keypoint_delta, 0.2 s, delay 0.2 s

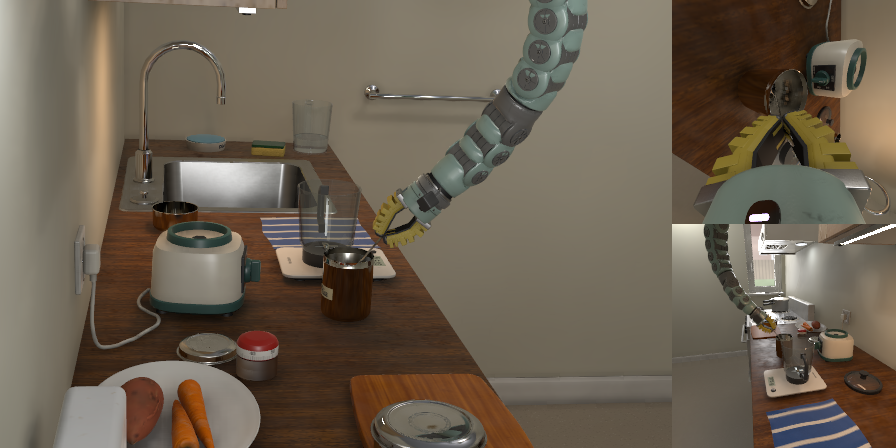R 113 500 1635, -70 72 3, -72 -70 2, 0. Camera 1563, 2 29 96, 100 -6 0

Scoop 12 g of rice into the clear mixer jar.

R511497499480483500483480500
